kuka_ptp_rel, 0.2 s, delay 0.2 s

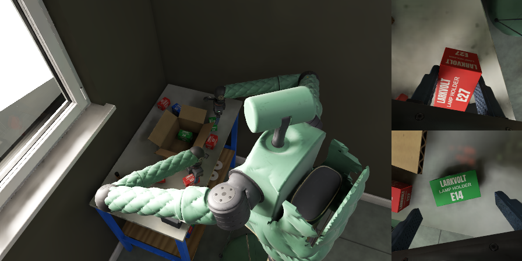R joints 39 63 -60 108 65 -71 -4, 680 -393 101, 12 13 -99, 71 -70 0, 110. L joints 71 29 -111 123 57 -85 -7, 488 34 80, 5 17 -98, -95 31 0, 49. Torso joints 908. Base. Camera -194 613 1597, 46 -43 -77, -74 -67 -7

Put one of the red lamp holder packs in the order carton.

R: PTP_REL {A1 0.00, A2 -0.04, A3 -0.01, A4 -0.10, A5 0.02, A6 0.04, A7 -0.07}
L: PTP_REL {A1 0.05, A2 -0.05, A3 0.05, A4 0.03, A5 0.09, A6 -0.09, A7 0.03}
L: GRIP(45.0)
